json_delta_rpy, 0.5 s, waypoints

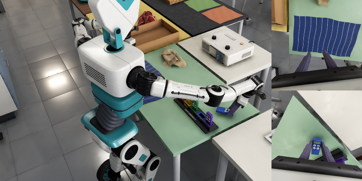R 508 -428 777, -13 35 -93, -93 -36 0, 39. L 359 274 908, -1 0 -100, 0 -100 0, 52. Base. Camera -623 -1007 1999, 47 60 -65, 73 -68 -9

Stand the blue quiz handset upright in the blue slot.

{"right": {"position": {"x": -11.6, "y": 90.4, "z": 77.5}, "rotation": {"roll": -11.9, "pitch": -18.2, "yaw": 27.0}, "grip": 0.24}, "left": {"position": {"x": -0.4, "y": 0.2, "z": 0.1}}}
